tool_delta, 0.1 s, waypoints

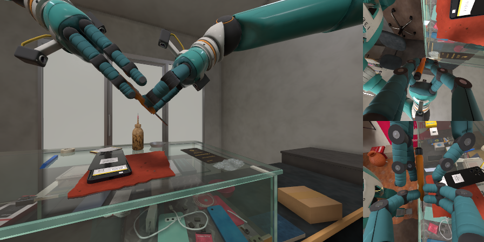R -63 -24 209, -67 69 -26, -33 4 94, 4, tips 0 -14 129, 12 7 130, -12 7 130. L -87 -59 204, 71 70 6, -23 15 96, 31, tips 0 23 146, 12 -16 156, -12 -33 158. Base. Head -22 0. Camera 113, 0 0 100, 100 0 0

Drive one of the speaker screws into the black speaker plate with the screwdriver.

R500500500500500500496t500508495i500493496m500493496 L497499499505500500501t500499500i500500500m500500500 E500497
